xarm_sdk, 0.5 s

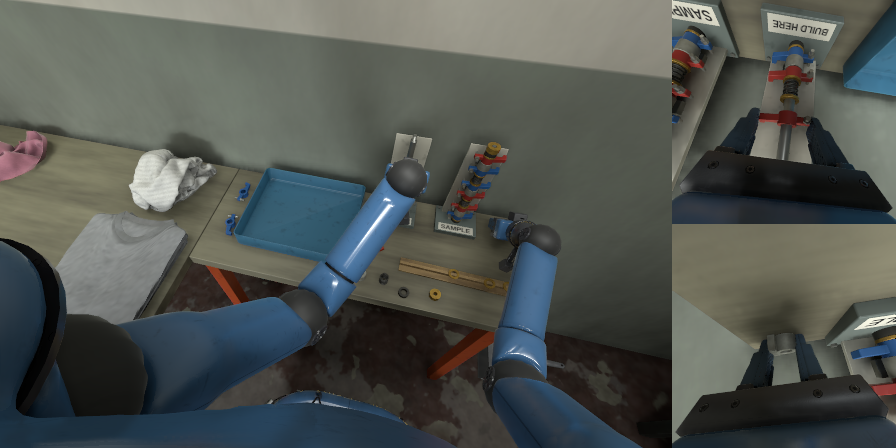R 707 -313 19, 70 4 -71, -6 100 0, 33. L 690 -25 154, 71 -4 -71, 6 100 0, 67. Base. Camera 100 17 756, 56 13 -82, 23 -97 0
right.set_servo_cartesian([706.6, -313.0, 18.7, 179.8, 44.9, -176.9])
right.set_gripper_position(297)
left.set_servo_cartesian([690.5, -25.2, 153.9, -180.0, 45.2, 176.6])
left.set_gripper_position(606)
base.move(0.0, 0.0, 0.0)

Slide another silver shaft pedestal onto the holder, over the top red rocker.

right.set_servo_cartesian([706.6, -312.2, 18.3, 179.8, 44.9, -176.9])
right.set_gripper_position(242)
left.set_servo_cartesian([690.6, -25.0, 136.0, -180.0, 45.1, 176.6])
left.set_gripper_position(732)
base.move(0.1, 0.0, 0.0)
